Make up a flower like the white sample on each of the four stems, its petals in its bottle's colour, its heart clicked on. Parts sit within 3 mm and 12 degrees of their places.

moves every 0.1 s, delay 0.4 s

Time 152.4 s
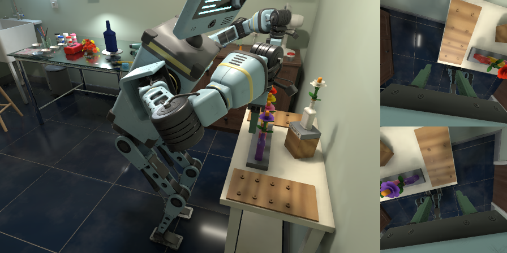C534 R551612413500600499468499405060e495580367 L602612555500600500470500405060e570583620

done
